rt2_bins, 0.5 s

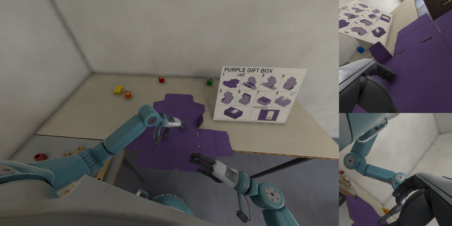R 304 -40 862, 19 79 -59, 14 57 81, 62, tips 15 8 124, 21 86 125, 4 85 125. L 457 94 795, 3 -2 -100, -68 74 -3, 96, tips 15 12 123, 21 -106 124, 4 -106 125. Base. Head 17 50. Camera 149 23 1335, 62 19 -77, 30 -96 0

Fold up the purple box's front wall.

0 129 142 84 128 128 128 89 128 128 128 128 128 128 128 128 128 128 128 128 128 128 128 0 128 127 128 128 128 128 128 127 128 128 128 128 128 128
